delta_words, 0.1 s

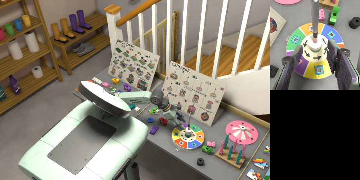R 205 1327 1131, 61 77 -20, -33 1 -94, 52. Base. Camera 1448, -4 67 74, 100 6 0

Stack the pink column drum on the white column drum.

R left 14 up 26 away 8 open 8 B500500500
